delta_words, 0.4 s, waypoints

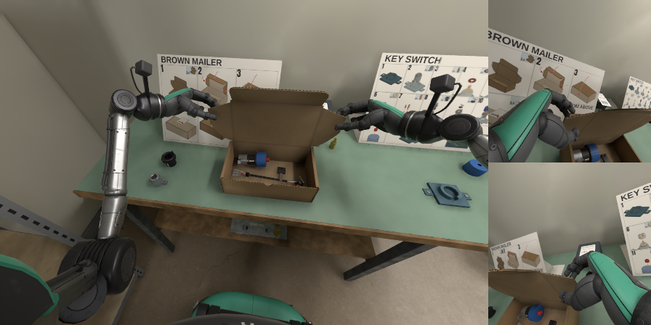R 254 322 417, -84 50 20, 23 0 97, 27, tips 15 25 124, 23 68 125, 6 68 125, -10 40 66, -21 39 60. L -94 320 467, 87 50 -5, -6 0 -100, 28, tips 15 -25 124, 24 -68 125, 7 -68 125, -10 -40 66, -21 -39 59. Base. Head 9 43. Camera 1310, -1 76 65, 100 2 0

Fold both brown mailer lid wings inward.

R right 0 tipaway 0 close 10t500505500i500494500m500496500r500500500l500500499 L right 0 close 10t500495500i500504500m499505500r500500500l500500500 B500500499 E499500
